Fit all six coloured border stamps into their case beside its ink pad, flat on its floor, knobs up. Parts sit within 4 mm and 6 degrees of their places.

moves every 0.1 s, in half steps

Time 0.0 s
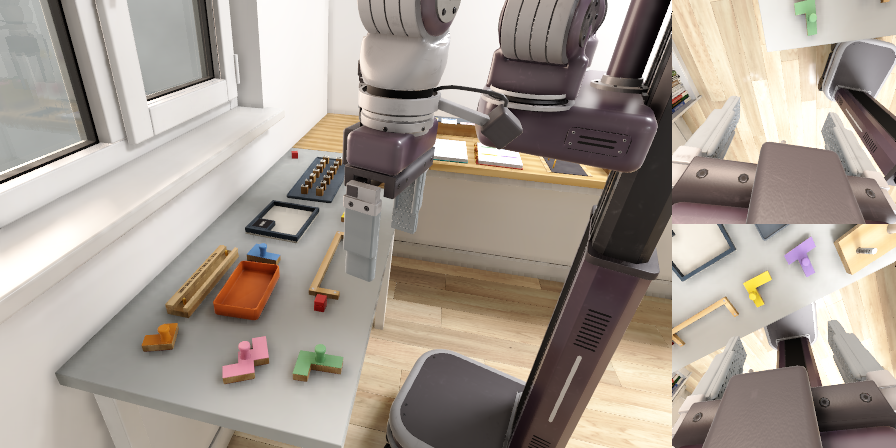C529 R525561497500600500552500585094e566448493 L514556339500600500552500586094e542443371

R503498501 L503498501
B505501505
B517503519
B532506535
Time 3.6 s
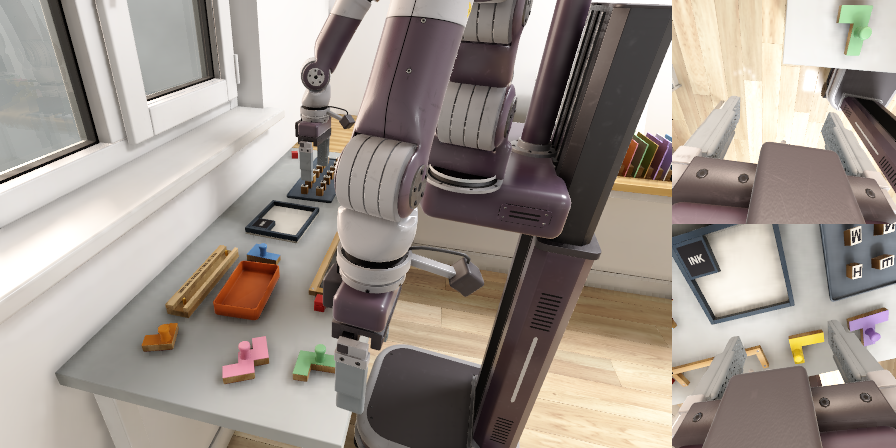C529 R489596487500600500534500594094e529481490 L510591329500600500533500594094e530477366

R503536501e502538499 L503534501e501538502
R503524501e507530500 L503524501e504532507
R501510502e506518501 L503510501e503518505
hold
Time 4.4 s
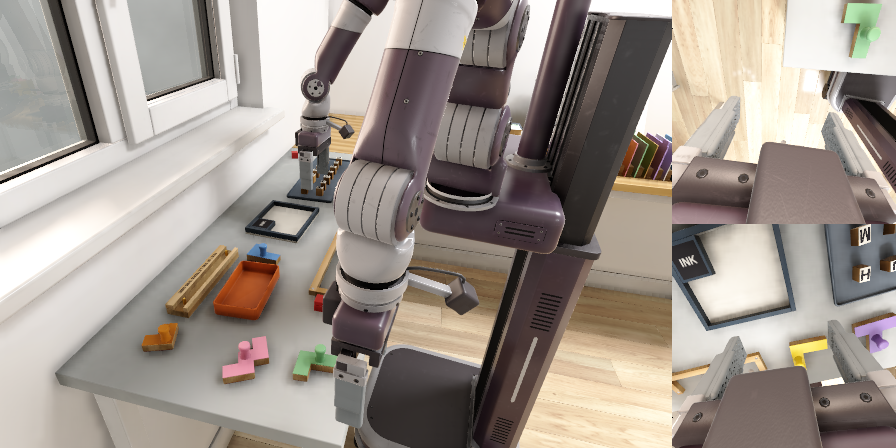C529 R489601486500600500534500594093e530488491 L510595329500600500533499594094e531483367

R515502512500496500460 L498502515500506500460
R532502529500488500460 L489504535500512500460
R546504544500478500484 L478510556498526501476
R556508552500470500500 L471518572498540501500
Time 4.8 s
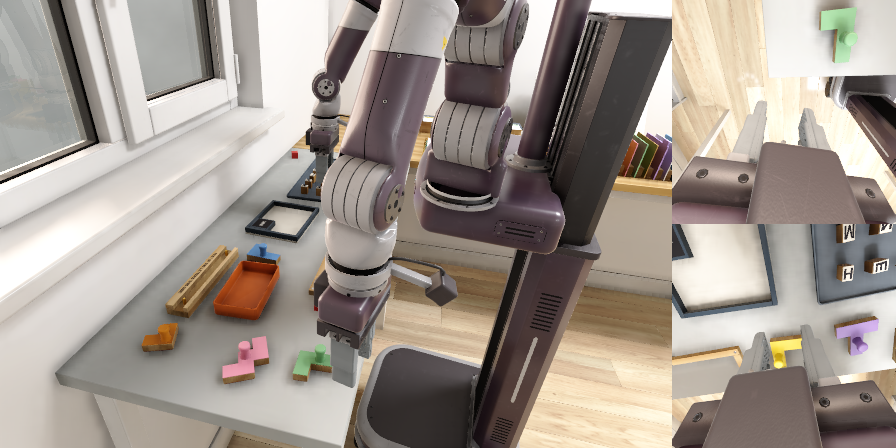C529 R497602493500600500522500598037e533486494 L507598338500600500547500588038e529482370

R560512555500464500500 L468526578500548500500
R560514555500462500500 L467532577501550502500
R561516557500462500500 L470534573501548502500
R562516555502464499500 L473532566501544502500
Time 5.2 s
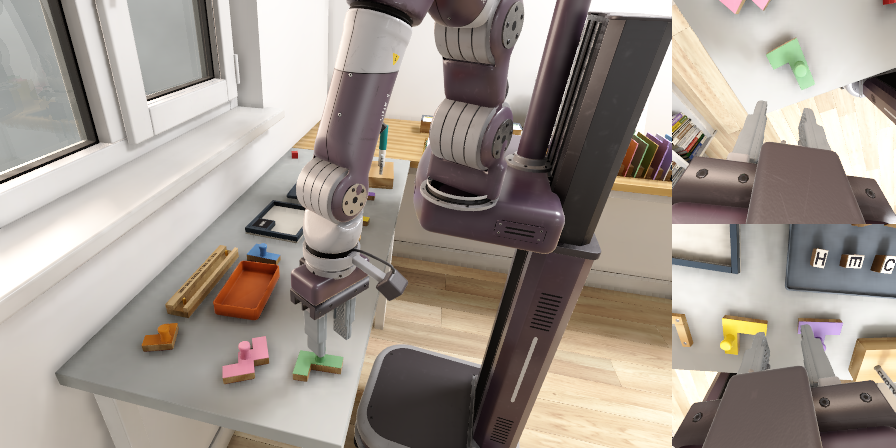C529 R510605505500600499493501600037e536484501 L500605355501600499576500565038e522484375

R559516553502466499500 L478528556501536502500
R552516550500466500500 L486522542501528502500
R545516543500472500500 L491514524501518502500
R536512532503480501500 L497504511
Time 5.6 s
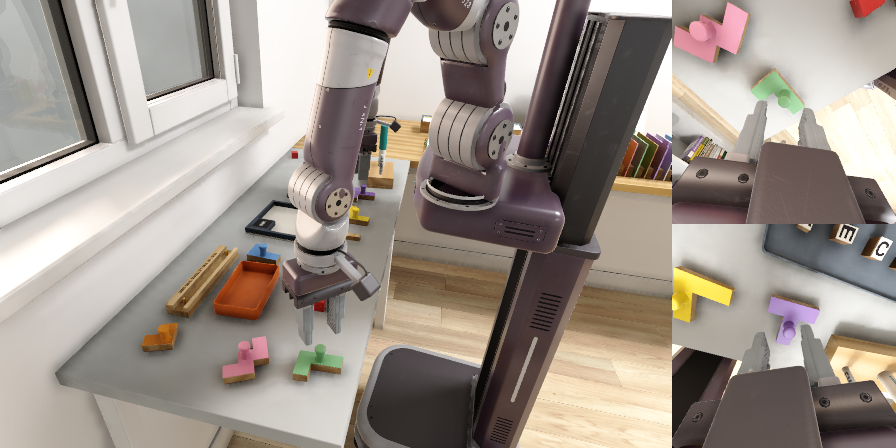C529 R521609515500600499471501596037e539484509 L497609362500600500586500551038e517487378

R523506519503488501500
R510502508
hold
hold
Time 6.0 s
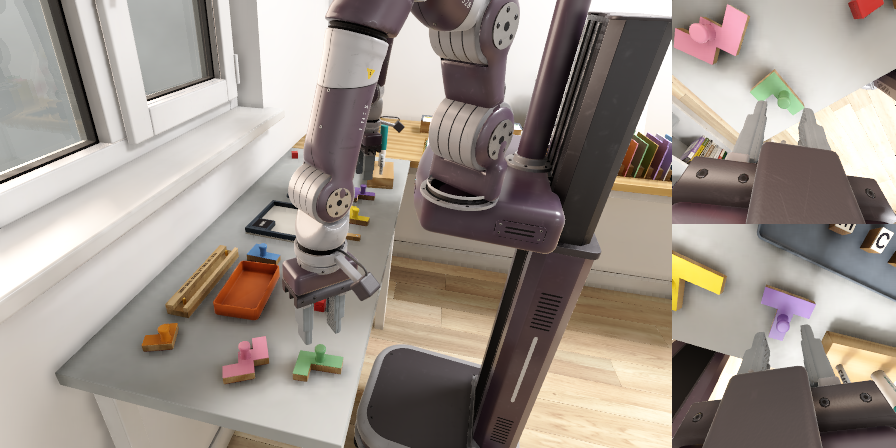C529 R522609516500600500467500594037e539485511 L497609362500600500586500551038e517487378

hold
hold
hold
R504498502 L503498501
hold
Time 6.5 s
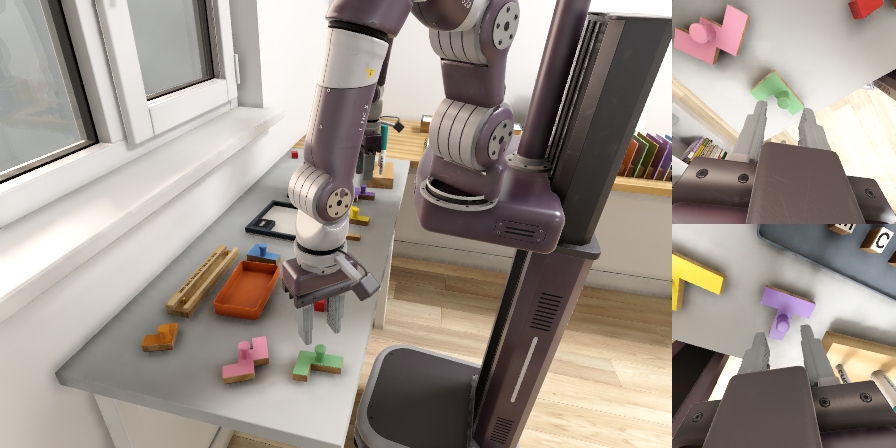C529 R523609516500600500467500595037e539485511 L497609362500600500586500551038e517487378

hold
L503500501
L503520501
L504540500
